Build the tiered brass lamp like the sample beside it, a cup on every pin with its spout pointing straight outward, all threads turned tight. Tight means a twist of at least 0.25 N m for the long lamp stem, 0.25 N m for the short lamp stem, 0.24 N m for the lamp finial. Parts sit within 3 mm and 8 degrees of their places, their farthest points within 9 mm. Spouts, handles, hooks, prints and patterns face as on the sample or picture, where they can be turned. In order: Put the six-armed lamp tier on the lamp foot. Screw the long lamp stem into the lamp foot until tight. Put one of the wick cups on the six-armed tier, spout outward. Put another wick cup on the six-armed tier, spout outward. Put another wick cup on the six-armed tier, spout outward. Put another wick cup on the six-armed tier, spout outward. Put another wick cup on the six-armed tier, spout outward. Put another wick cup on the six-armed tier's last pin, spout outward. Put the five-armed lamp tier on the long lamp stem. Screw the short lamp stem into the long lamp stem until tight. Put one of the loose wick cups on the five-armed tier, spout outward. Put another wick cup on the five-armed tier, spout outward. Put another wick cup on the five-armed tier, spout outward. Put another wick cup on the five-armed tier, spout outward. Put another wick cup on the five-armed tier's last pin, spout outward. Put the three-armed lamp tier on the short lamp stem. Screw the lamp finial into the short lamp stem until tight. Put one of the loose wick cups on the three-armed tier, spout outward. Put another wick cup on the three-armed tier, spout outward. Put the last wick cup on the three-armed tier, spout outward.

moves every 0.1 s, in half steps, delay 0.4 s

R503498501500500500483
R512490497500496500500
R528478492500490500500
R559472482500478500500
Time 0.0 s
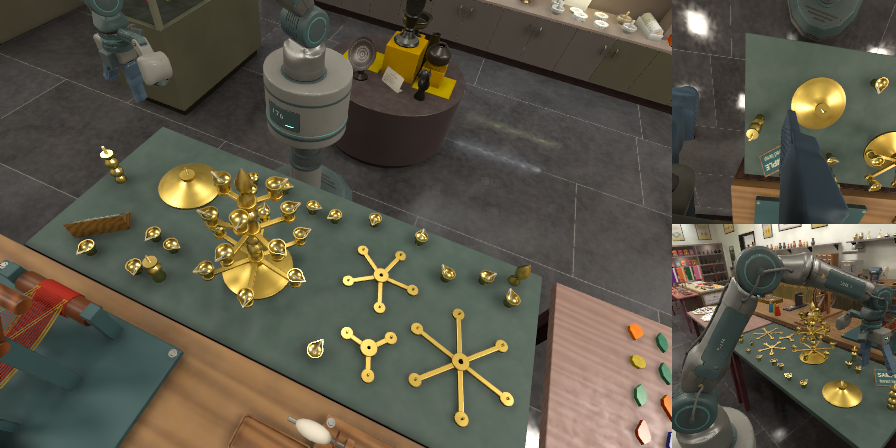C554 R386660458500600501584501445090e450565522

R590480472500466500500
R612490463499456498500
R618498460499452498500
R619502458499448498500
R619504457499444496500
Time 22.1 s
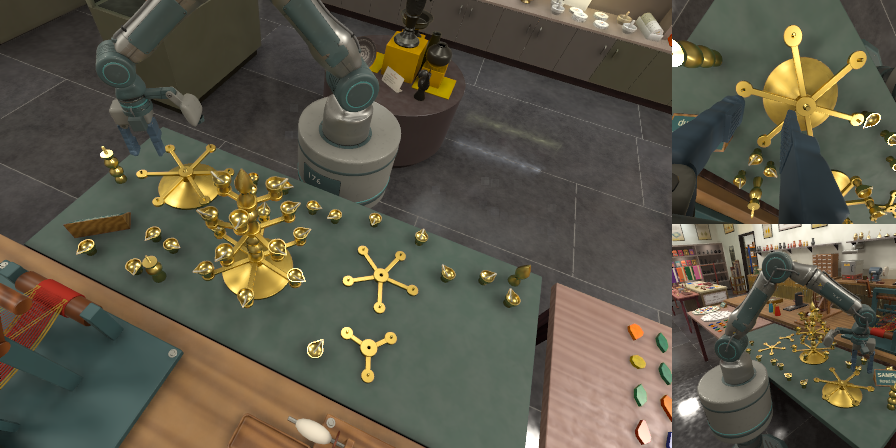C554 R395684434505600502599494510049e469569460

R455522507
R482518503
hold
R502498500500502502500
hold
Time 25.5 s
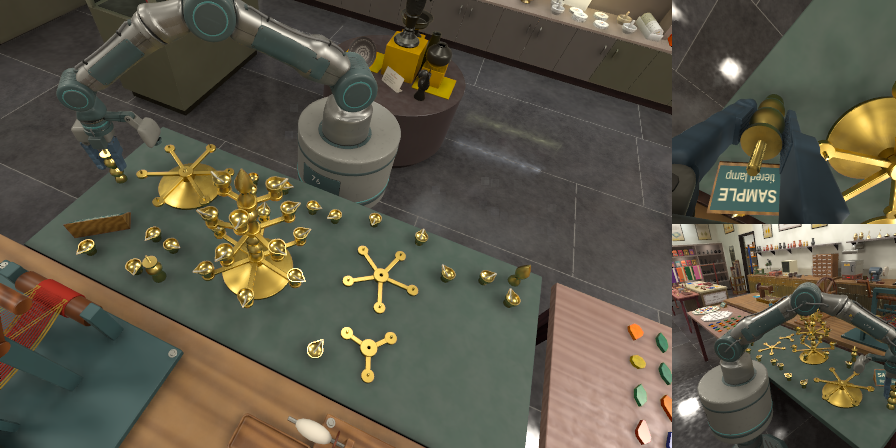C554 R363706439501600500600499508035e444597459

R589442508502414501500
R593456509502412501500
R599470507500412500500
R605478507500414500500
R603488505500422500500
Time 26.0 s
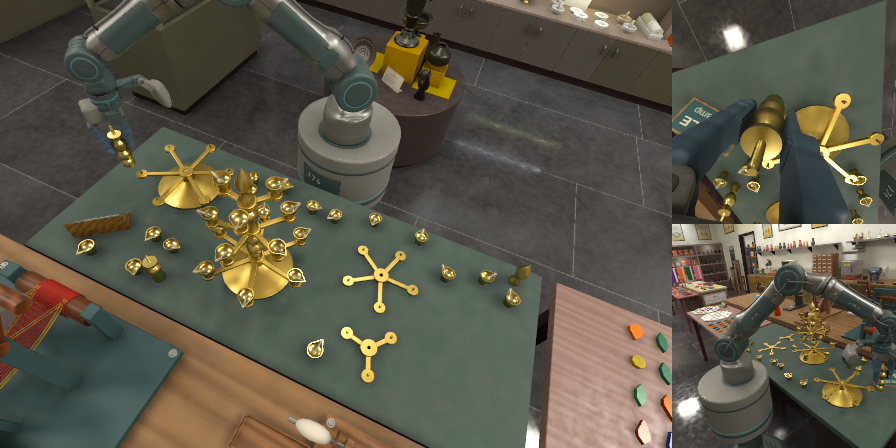C554 R378686440500600500579500561035e458579462

R596498501502432499500
R569512499502452500500
R540520500500472500500
R514514500498488500500
hold
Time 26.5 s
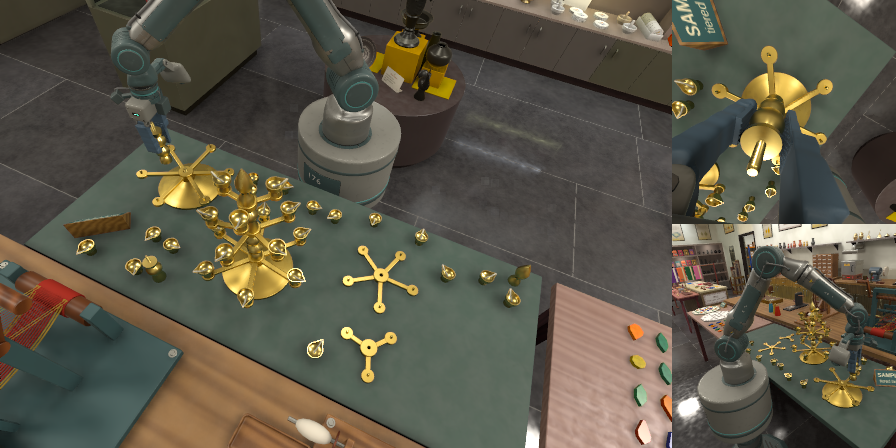C554 R403682441500600500516500599035e477563465

hold
hold
R508498502498500500500
R510504502496500498500
R508506500
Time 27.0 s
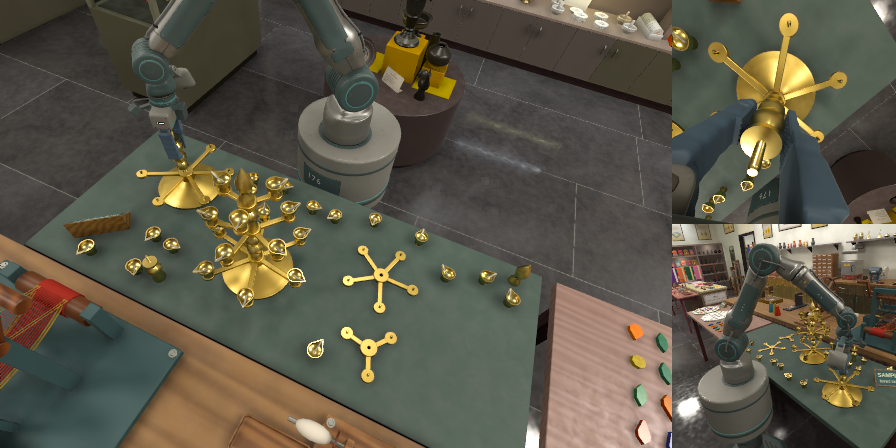C554 R410686441500600501497499600035e481561464

R502506500
R502504500
R502504500
R502502500
R502500500
R504500500
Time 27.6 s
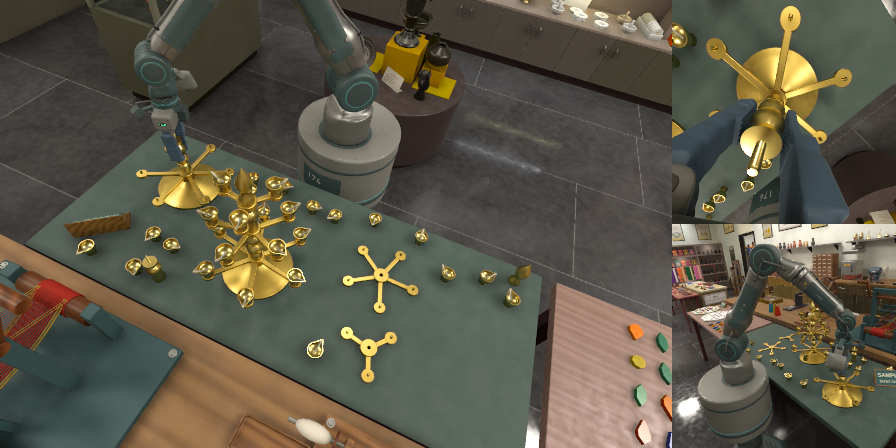C554 R411688441501600500497500600035e480561465

hold
hold
R508498500500530500500
R514498498500562500500
R518498495500590500500
R519496493500608498500
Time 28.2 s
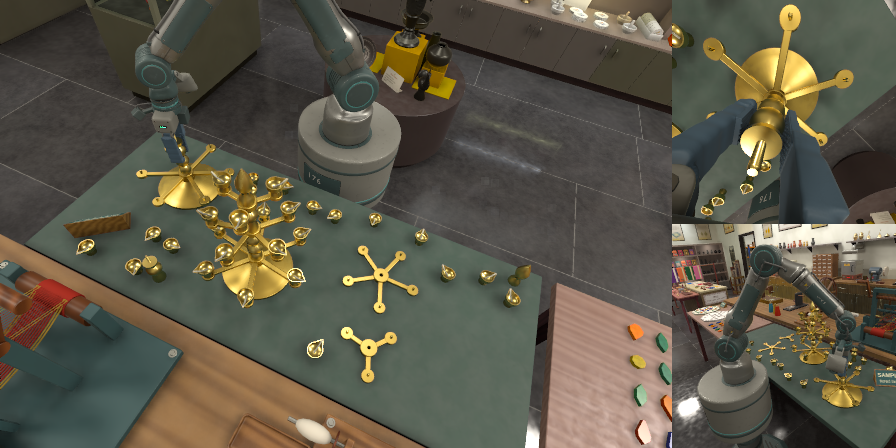C554 R411690441501600500497500600035e479562464

R519496487499618498500
R516494485499620498500
R511494483499620499500
R508494481498620496500
R503494480497622497500
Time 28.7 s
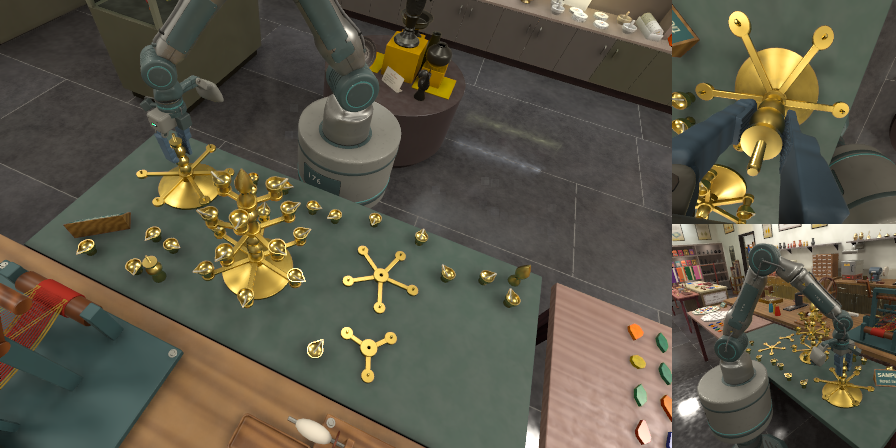C554 R414690440500600500562500578035e480561464

R499494480496622497500
R494494480498620496500
R491494484497620497500
R488494486496620498500
R485494489496620498500
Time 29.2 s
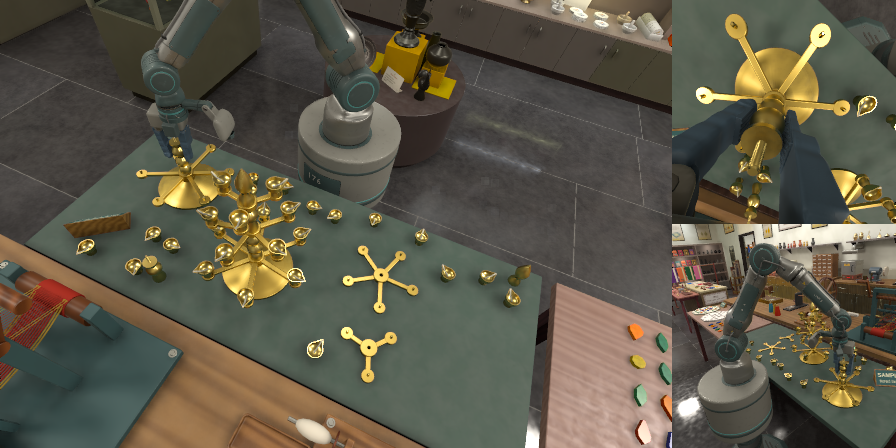C554 R415690435499600501598501480035e482561462

R483494493496620499500
R481494499496622498500
R481494503496622499500
R482494507496620500500
R484494511496620501500
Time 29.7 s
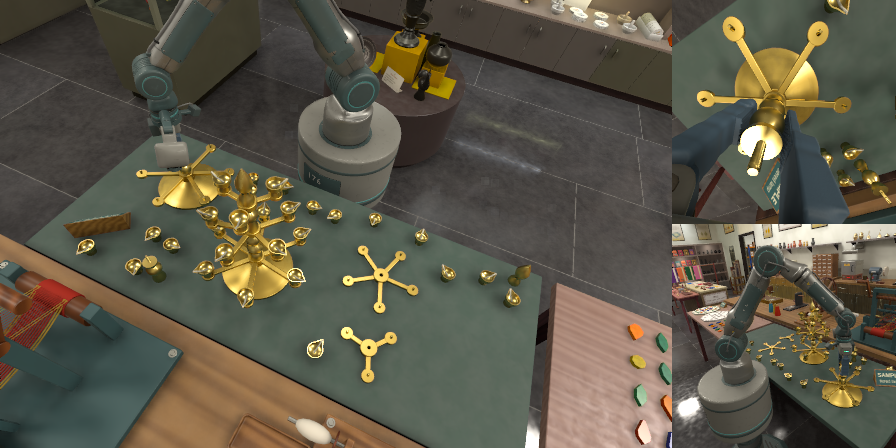C554 R412690432500600501528501404035e479562460

R488494515496620502500
R491494518498622501500
R495494519499620502500
R500494520499620502500
R504494521502620500500
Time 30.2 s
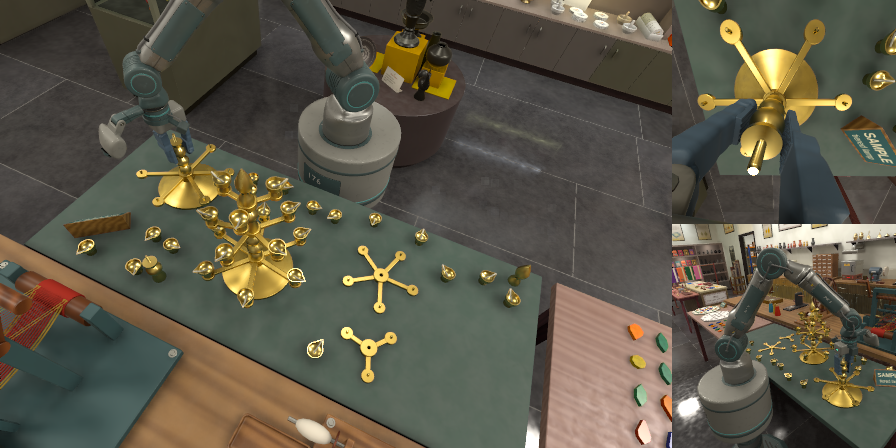C554 R407690433502600500427501431035e476565460

R508494520502622500500
R512494518502618500500
R513494514501600497500
R513494510500578497500
R510494507500544497500
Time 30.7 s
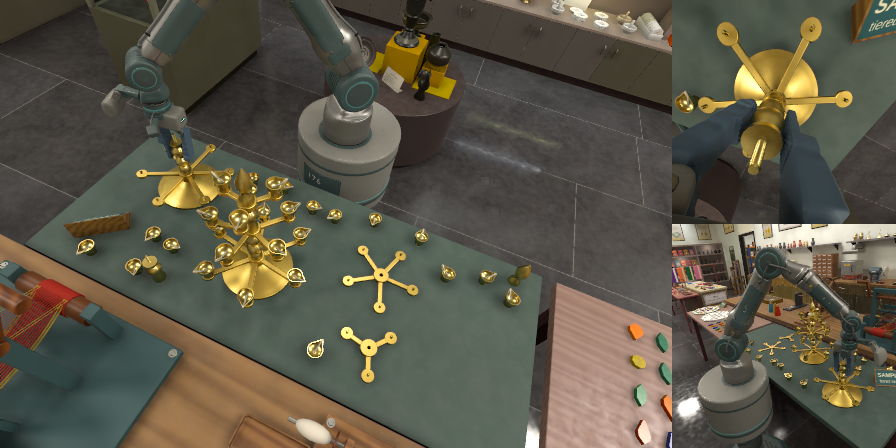C554 R406690438500600499406501533035e476564463

R506494502501516498500
hold
hold
R503498502501500498510
R503498502501500498509
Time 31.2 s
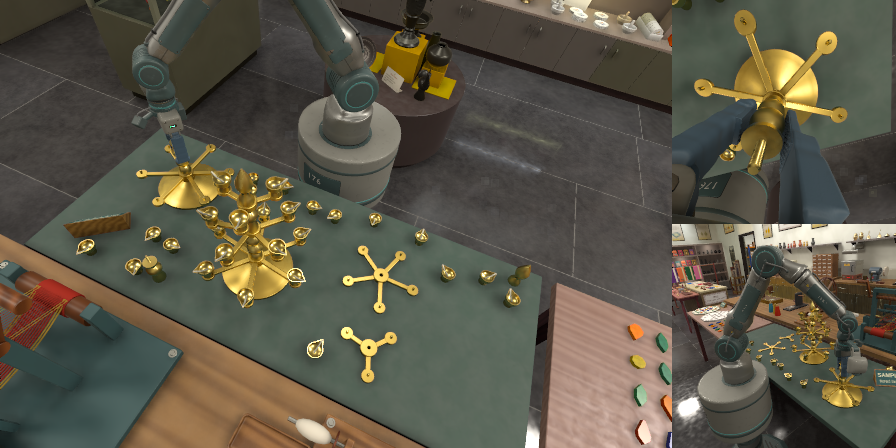C554 R408690440499600499448500586035e478562464

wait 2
R503498499500496500500
R497498498500470500500
R490496496500440500500
R489496492500408500500
R491496486499388501500
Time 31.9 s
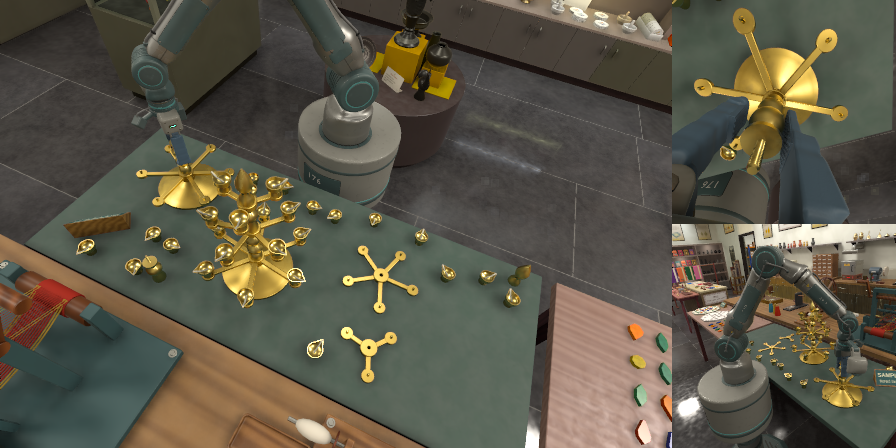C554 R408690441500600500449500586044e477563464

R496498481500380503500
R499498478499378503500
R504498479500376502500
R506496480500376502500
R513496481498378501500
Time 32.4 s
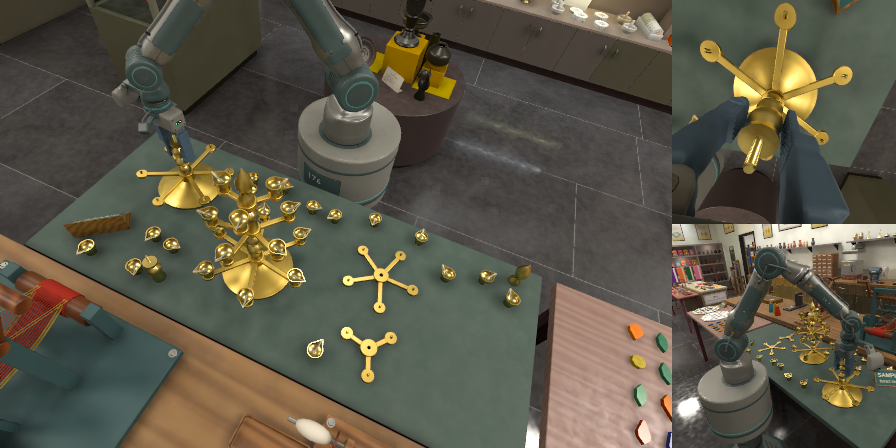C554 R406690439501600500409501541044e475564463

R517496484497378501500
R520496488500378500500
R521498491500376500500
R524498495500376500500
R525498501498378500500
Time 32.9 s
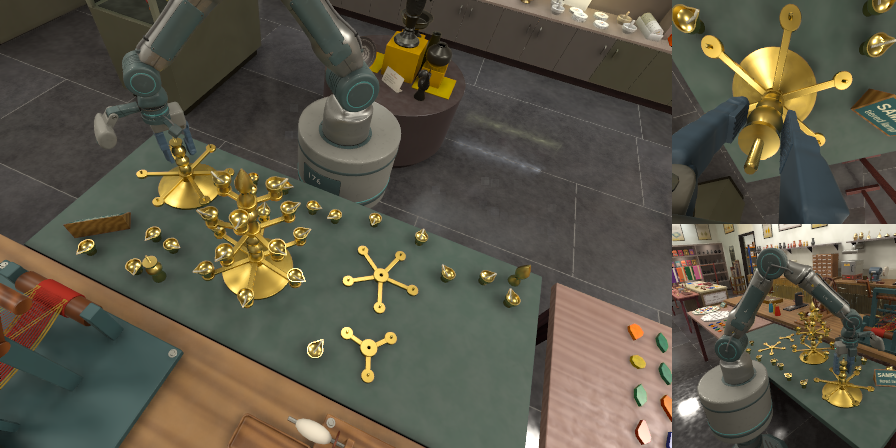C554 R406690433500600500423500437044e476565460

R524496506498378500500
R520496511500378502500
R519498516499378502500
R516498518500376500500
R511498520501376502500
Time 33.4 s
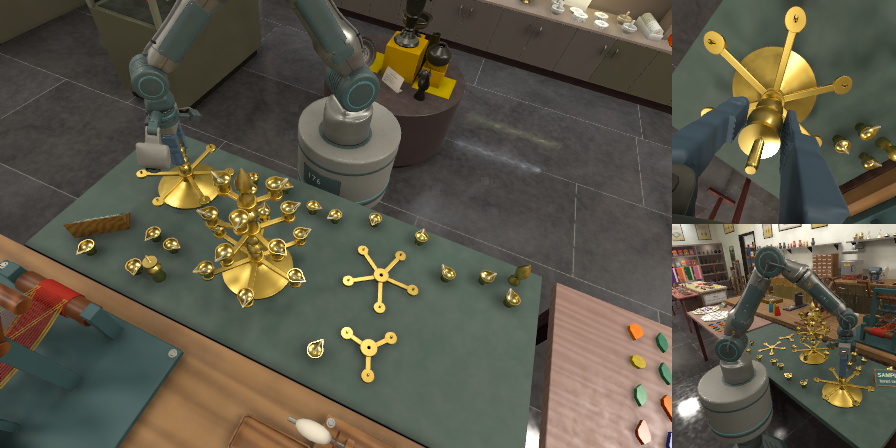C554 R412690431500600500522500403044e478563460

R508496521501378502500
R503496522500378502500
R498498522502376500500
R493500521502376500500
R490498517502378501500
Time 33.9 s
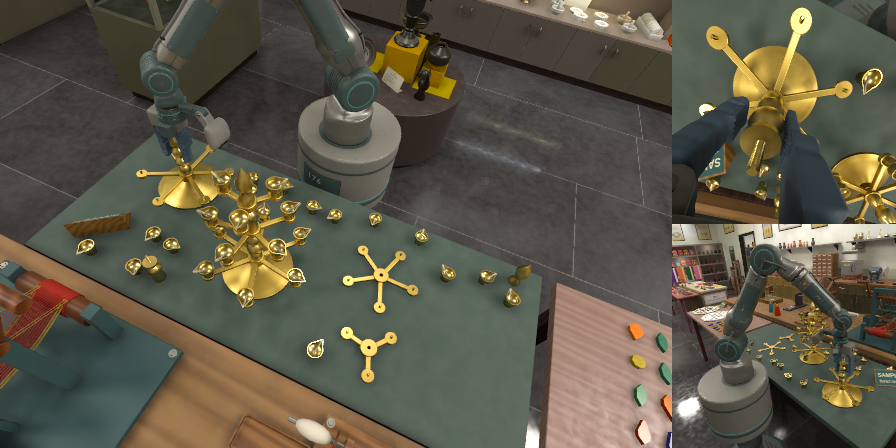C554 R415690435500600499597500477044e481561462

R486496515500378503500
R483496511500380503500
R484498504501396502500
R489498499501420502460
R496498496500454502460
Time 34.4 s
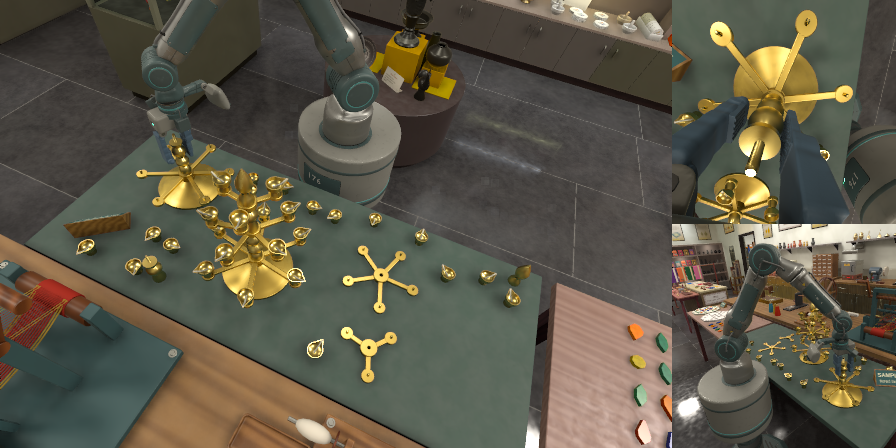C554 R414690440501600500564500577044e480561464

R500496500500484500460
R502496500
R502496500500500500490
R502496500500500502490
R502496500500502502490
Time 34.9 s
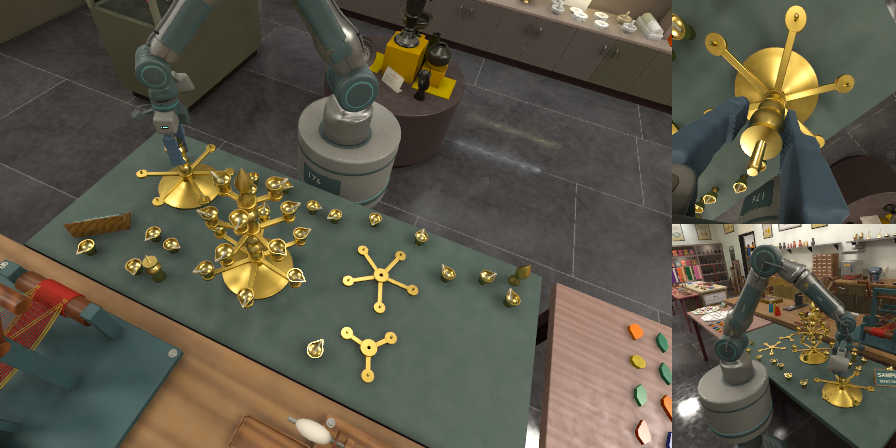C554 R410690441500600500488500599043e478562464

R502496500500502500500
R502496500500500500500
hold
hold
hold
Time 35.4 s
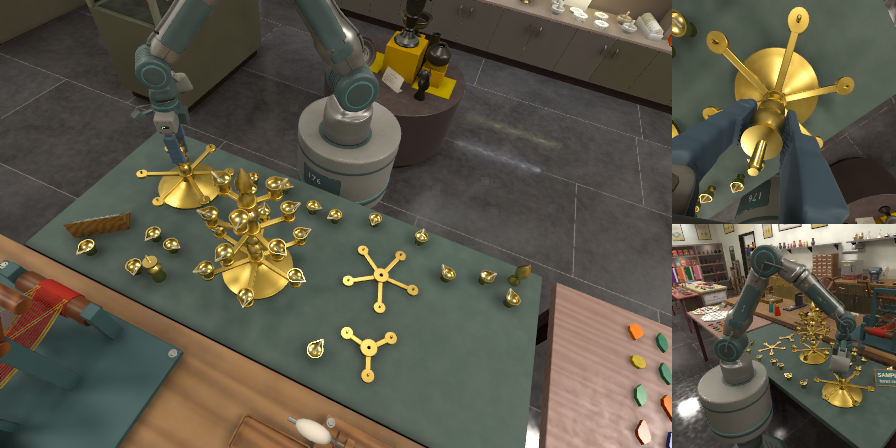C554 R410690441500600500488500599034e478562464

hold
R508496501500530500500
R512496500500562500500
R516496497500594500500
R519496492500612498500
R518498489499620498500
R515498485499622498500
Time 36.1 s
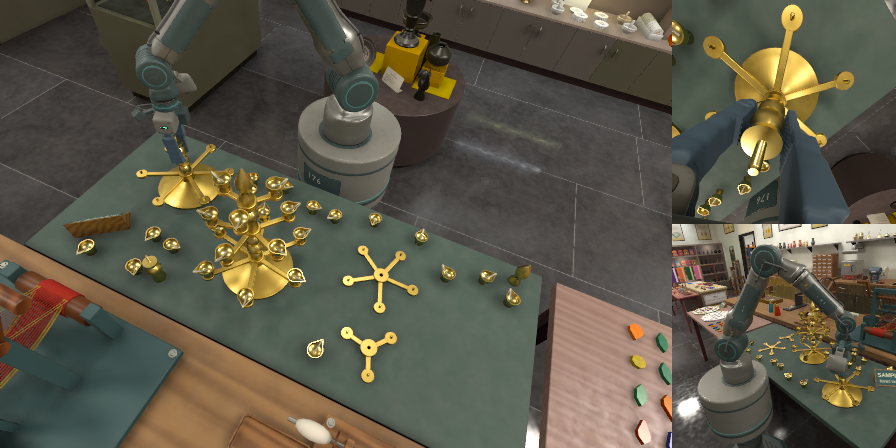C554 R411690441500600500502500600034e479562464

R511498483499622498500
R509498482498622499500
R505496480497624497500
R500496480496624497500
R496496482496622498500
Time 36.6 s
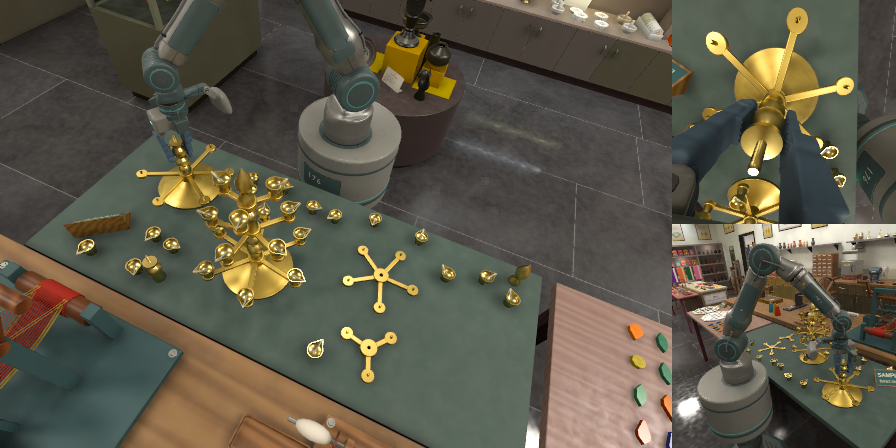C554 R415690439499600500586500551034e481561463

R492496484498622499500
R488496486496622497500
R486496489496622498500
R483496492496622499500
R482496496496624500500
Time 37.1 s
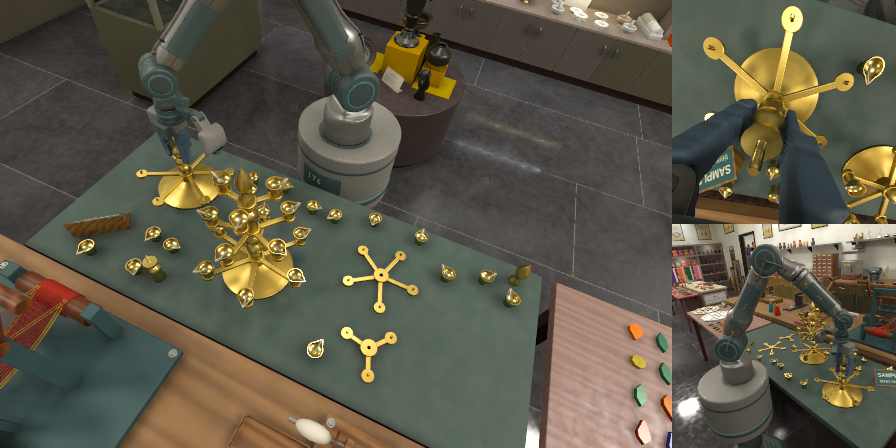C554 R414690434500600501584501445034e481561461

R483496502496624501500
R484496506496622500500
R486496509498622500500
R486496513498622501500
R491496517500622503500
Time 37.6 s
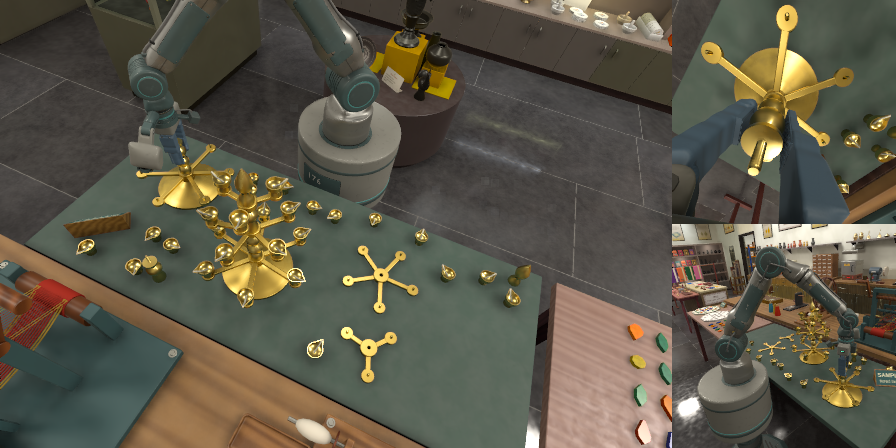C554 R410690432501600501488501401034e477564459

R495496519500622503500
R499496520502622501500
R504496519502622500500
R508496518502622500500
R512496518502620500500
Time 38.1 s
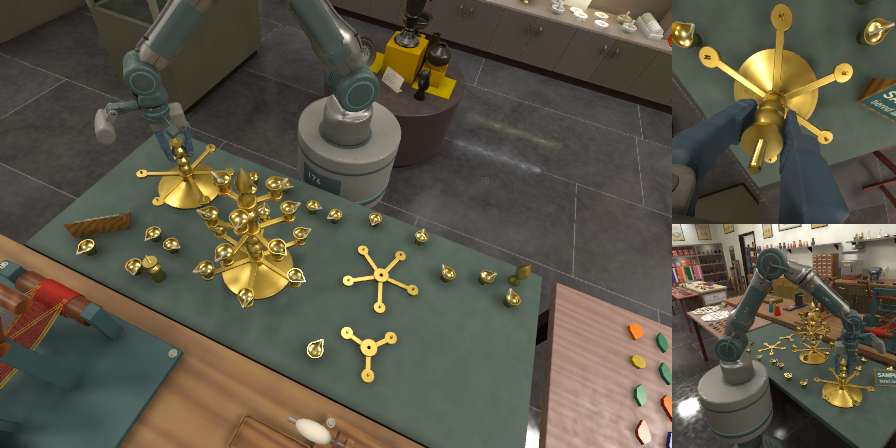C554 R406690435501600499406501467034e475565461

R513496514502604499500
R512496509502580499500
R509496505501546499500
hold
hold
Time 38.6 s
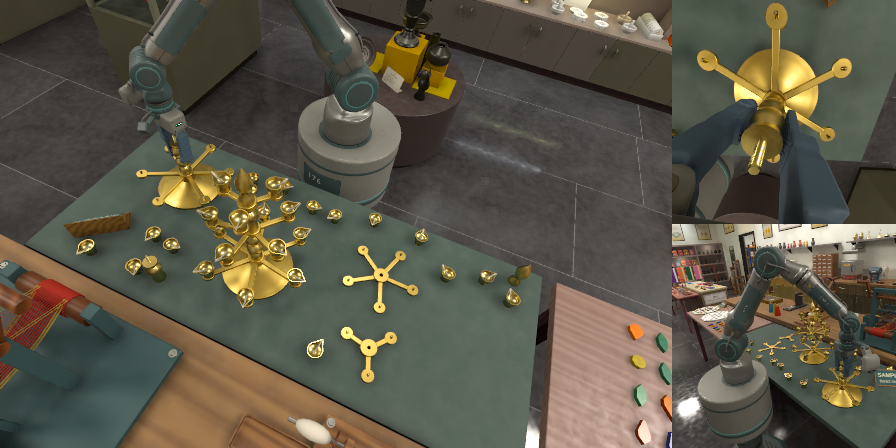C554 R407690440500600499427500568034e476563463

hold
R502496501501500498510
hold
hold
R503496499500500500500
R504498500
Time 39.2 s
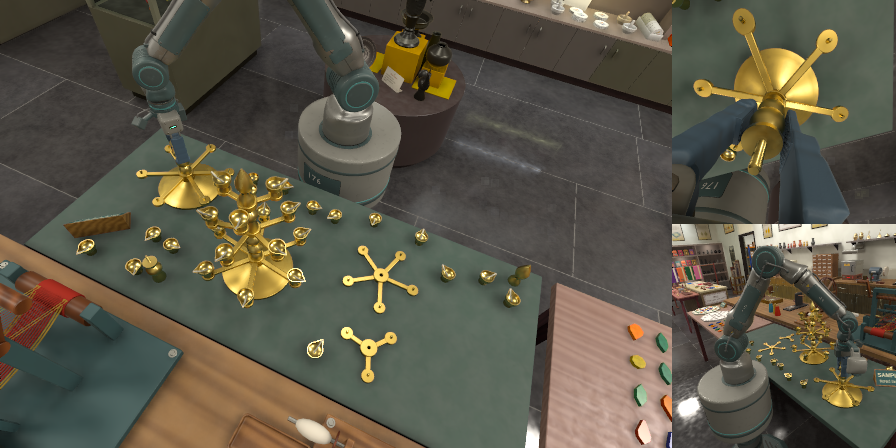C554 R408690440500600500449500586034e477563464

hold
R500498500500484500500
R494498499500456500500
R490498493500424500500
R490498490499398502500
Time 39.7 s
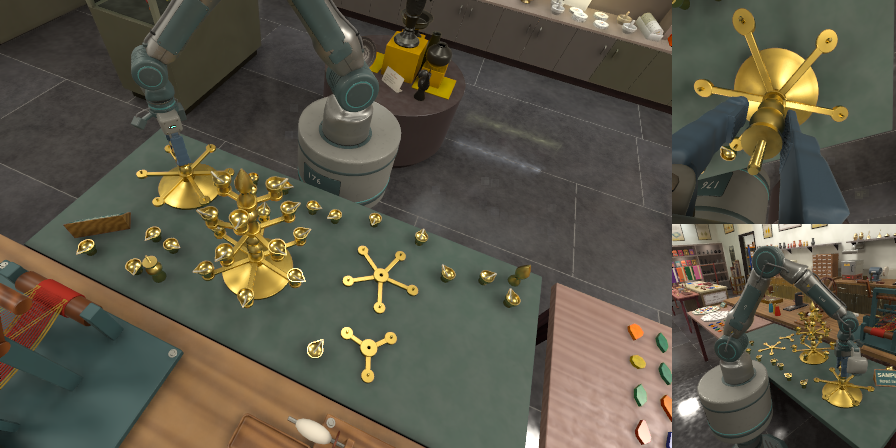C554 R408690440500600500449500586044e477563464

R492496483499382501500
R495496480499376503500
R501496479499376503500
R506498479500378502500
R511496481500378502500
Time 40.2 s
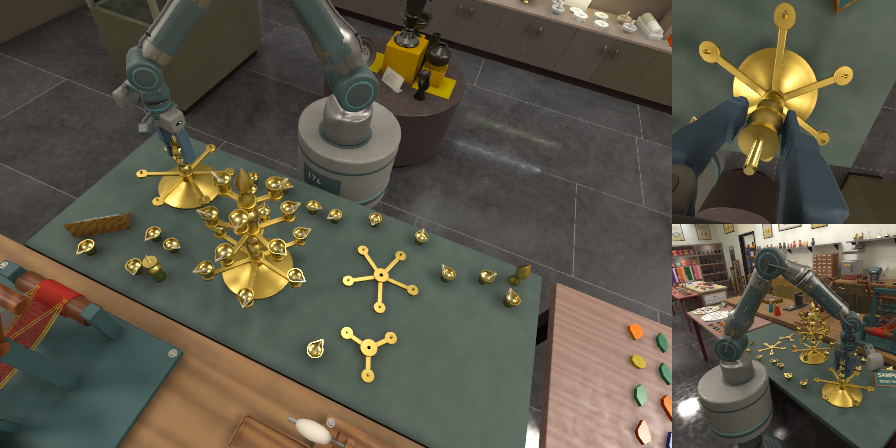C554 R406690439501600500409501542044e475564463

R515498482499376502500
R519496486497376501500
R521496490500378500500
R522498494500378500500
R525498498500378500500
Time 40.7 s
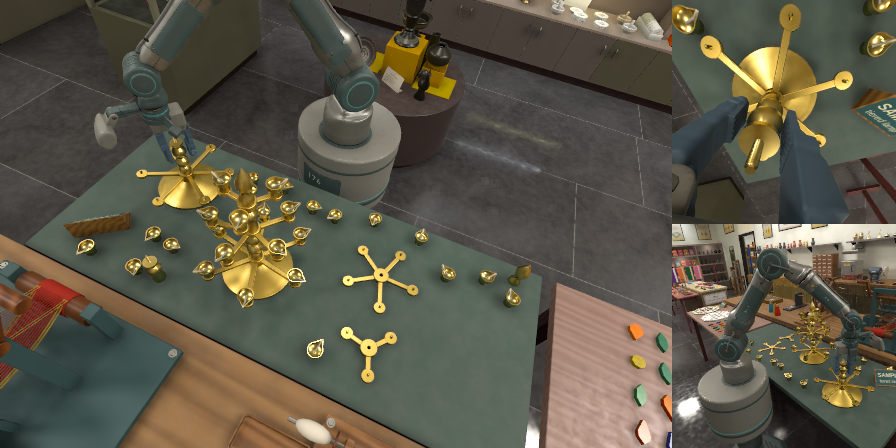C554 R406690433500600500423500437044e475565460

R524498503498378500500
R523496509498378500500
R519496511500376500500
R518498516502376501500
R514498520501376501500
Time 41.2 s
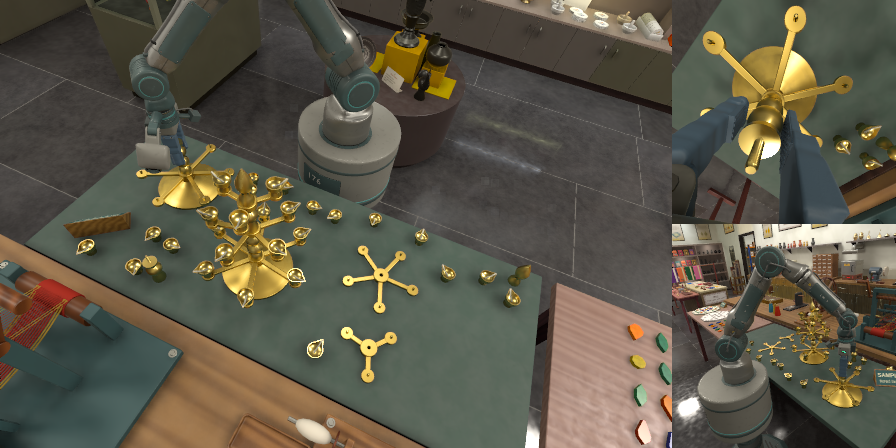C554 R412690431500600500522500402044e478563460

R509498522500378500500
R504498522500378500500
R501498522500378502500
R496496520500376502500
R492496518500376500500
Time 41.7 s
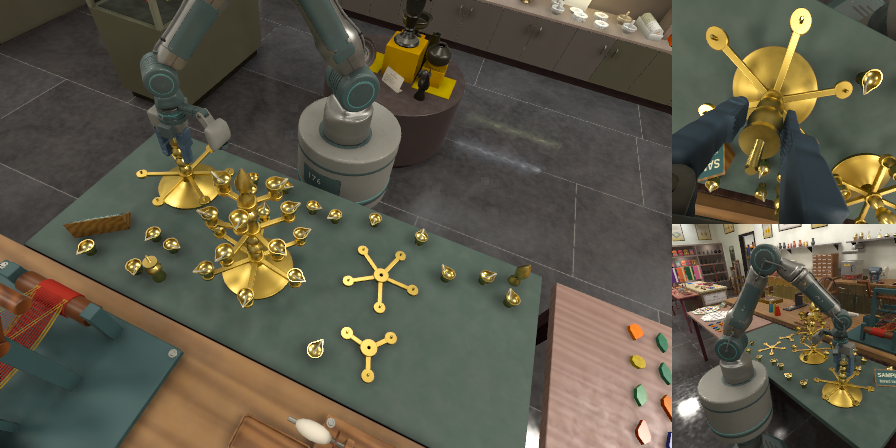C554 R416690435500600500597500477044e481561461

R488498516502378501500
R485498513500378503500
R486496507499388503500
R485498501501406502500
R491498497502436502460
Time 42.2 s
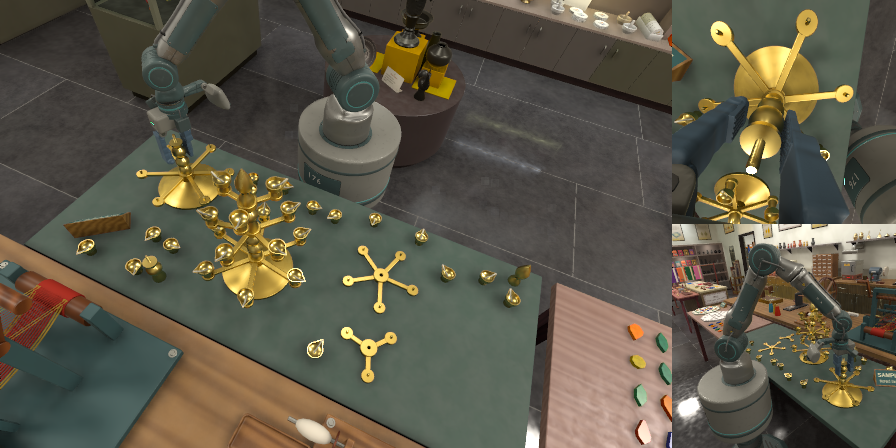C554 R414690440501600499564500577044e481561464

R498498498500470502460
R502496500500494502460
R502496500500502500465
hold
R502496500500500500500
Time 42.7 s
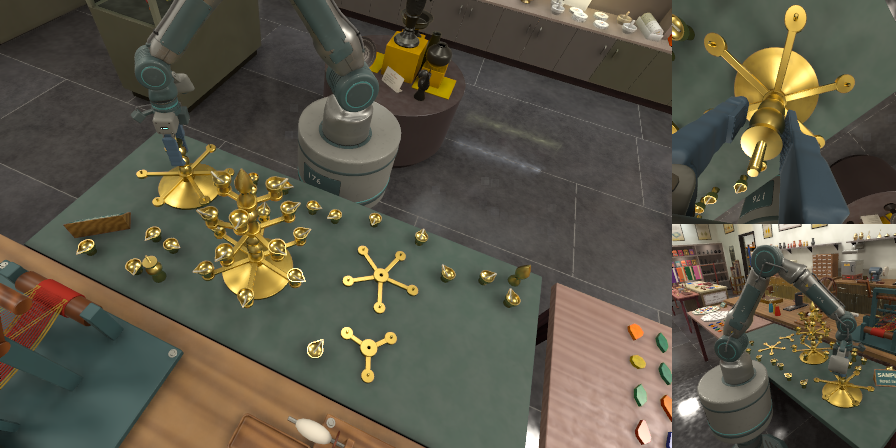C554 R410690441501600500488500599043e478562464

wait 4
R508496501500530500500
R512496500500562500500
R516496497500594500500
R519496492500612500500
R518496489499620498500
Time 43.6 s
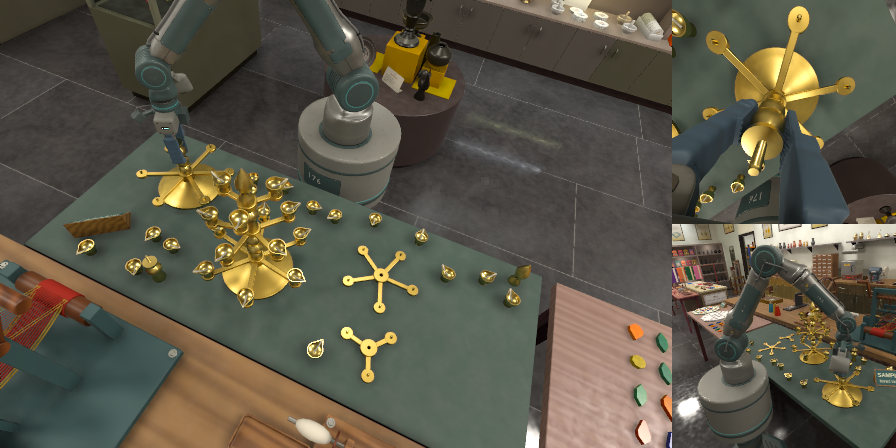C554 R410690441500600500489500599034e478562464

R515496485499622498500
R511496483500622497500
R509496482500622497500
R505496480499622497500
R500496480498622498500
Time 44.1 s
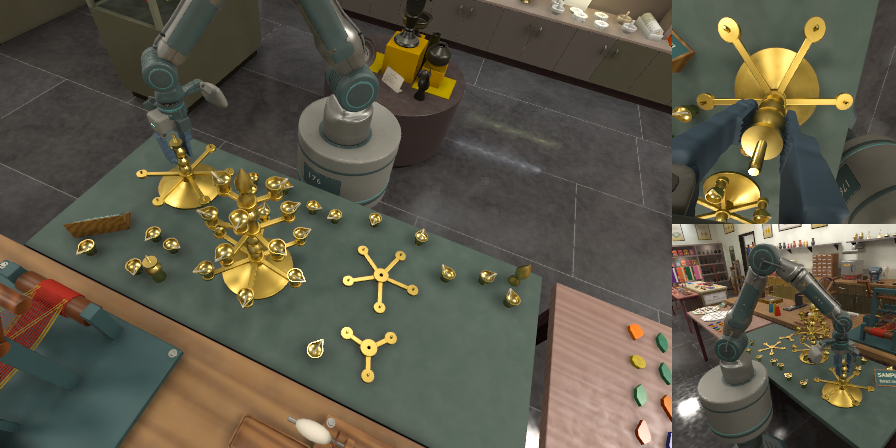C554 R414690439499600500573500569034e480561464

R496496480498622498500
R491496482498624499500
R488496486496624497500
R485496489496622498500
R483496492496622499500
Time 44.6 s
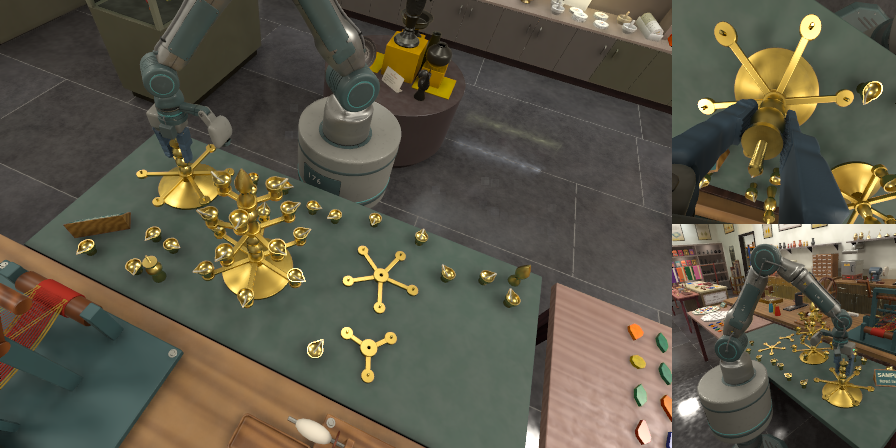C554 R415690435499600501594501465034e481561461

R482496496496622500500
R482496500496622499500
R482496504496622500500
R486496509496624501500
R486496513498624501500
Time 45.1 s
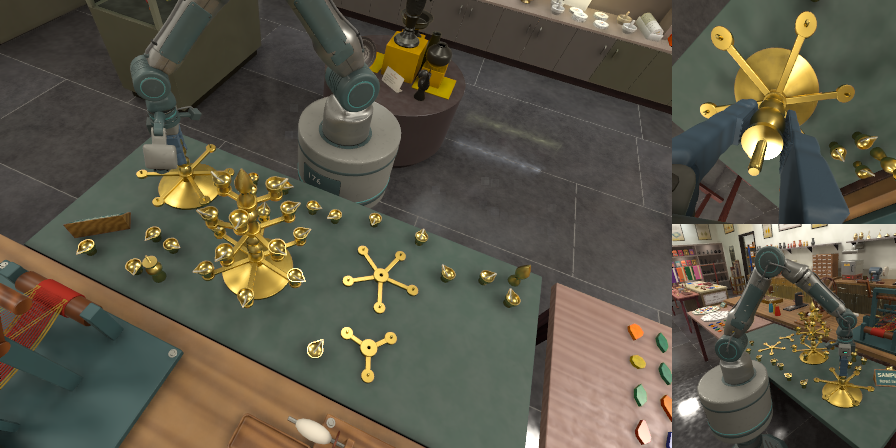C554 R411690432500600501510501401034e478563460

R490496516498622501500
R493496518499622502500
R497496519499622502500
R504496519500622500500
R508496518502624500500
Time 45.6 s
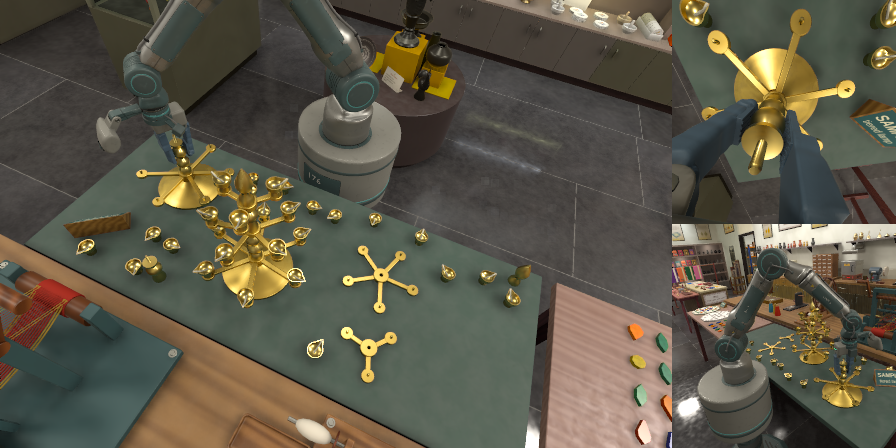C554 R407691434501600500415501447034e475565460

R512496516502620500500
R512496512502602499500
R512496509502580499500
R509496505500546500500
R503496502500518500500
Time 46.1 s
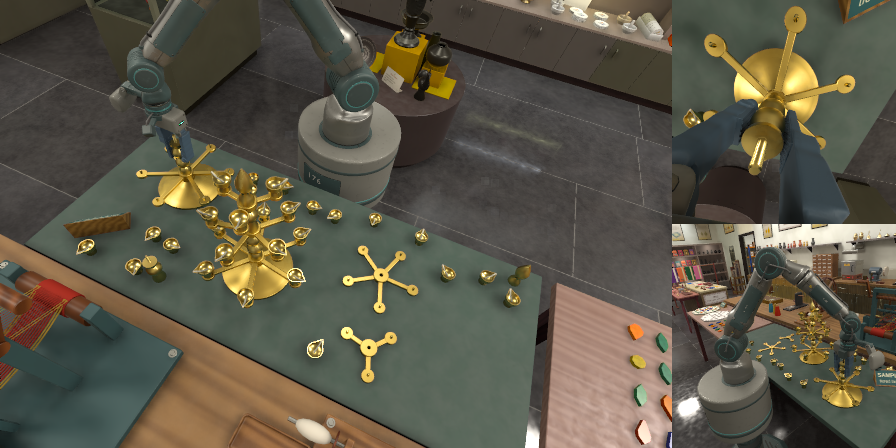C554 R407691439500600499415501552034e476564463

hold
R502496501
R502496501500500500510
hold
hold
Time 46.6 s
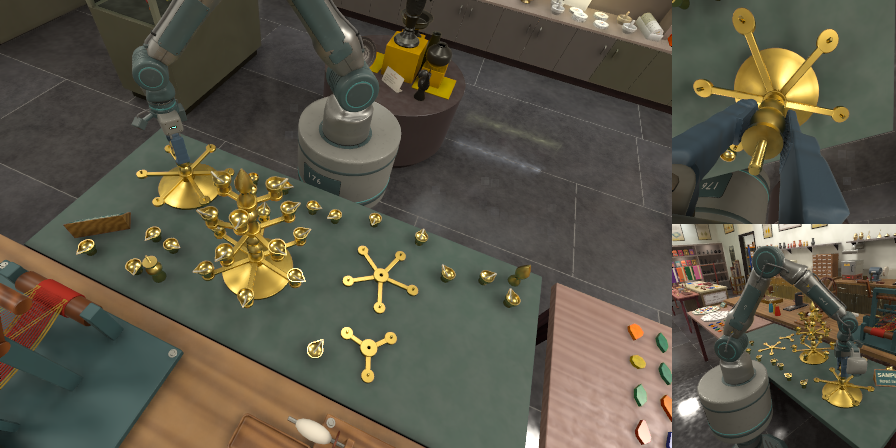C554 R408691440500600500449500586034e477563464

hold
R503498499500494500500
R498498499500470500500
R492498498500440500500
R490498493500410500500
R491498486499390501500
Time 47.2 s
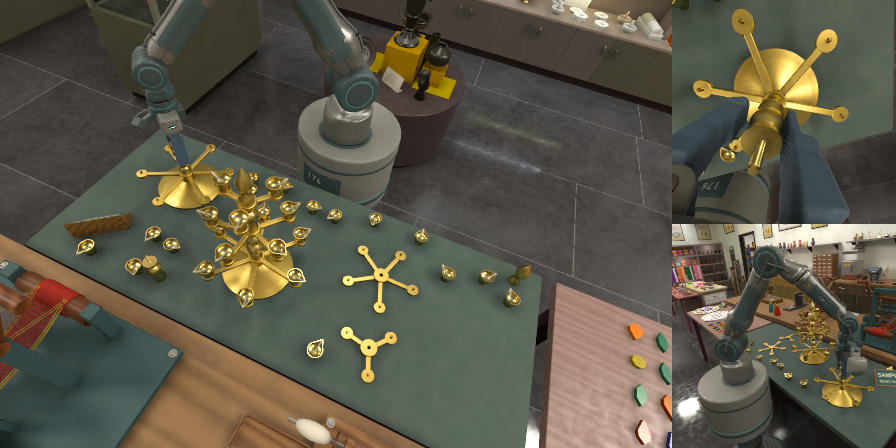C554 R408690440500600500449500586044e477563464

R494496479500380503500
R499496478499378503500
R504496479500378502500
R508498480500378502500
R512498482500378502500
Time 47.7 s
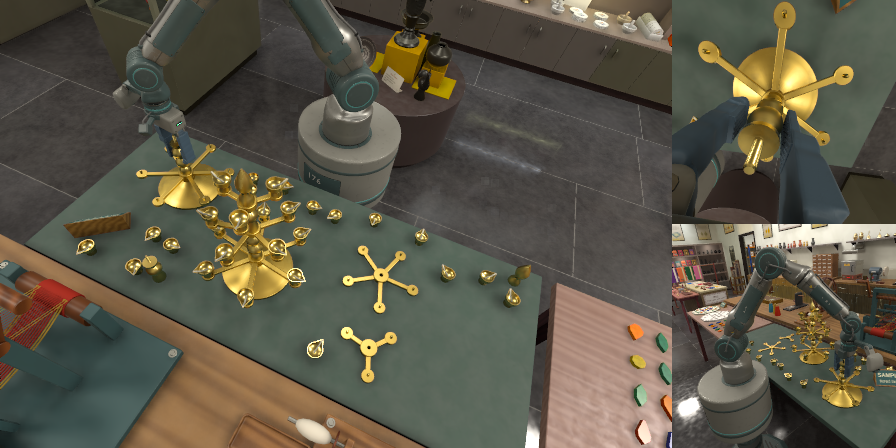C554 R406691439501600500409501542044e475564463

R517498484498380499500
R520496488500380500500
R521496491498380501500
R522496495498378501500
R523498500498378500500
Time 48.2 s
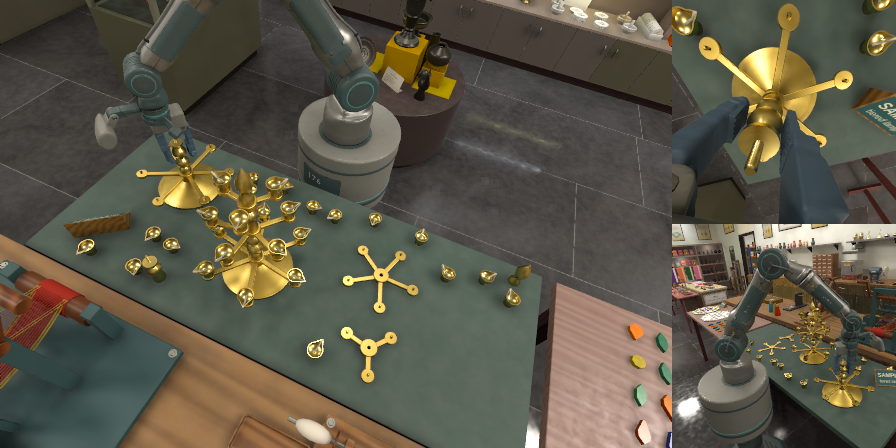C554 R407691433500600500422500438044e475565460

R524498505500378500500
R523498509500380500500
R520496513500380500500
R517498517500378500500
R513498521501378501500
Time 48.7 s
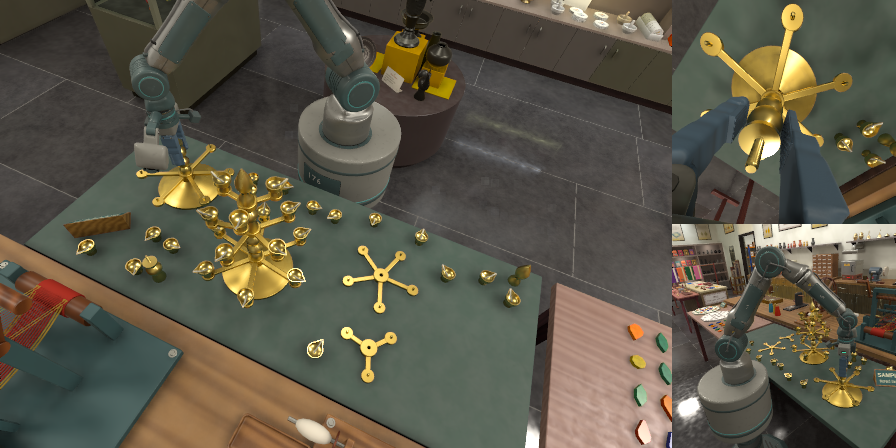C554 R411690431500600500519500402044e478563460

R507498521501378502500
R502496522501378502500
R499496522500378500500
R494498521500380500500
R491498518502380501500
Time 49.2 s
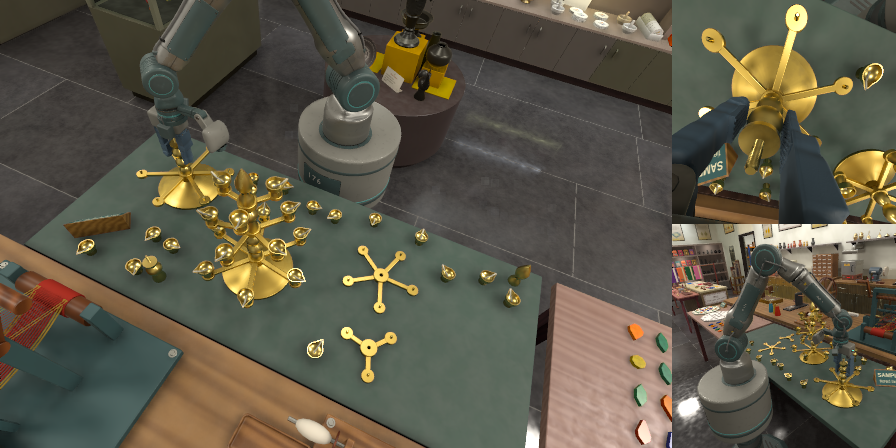C554 R416691435500600500596500472044e481561462

R487498515501378503500
R486496511500382503500
R485496506501398502500
R489498499501420502460
R495498497500454502460
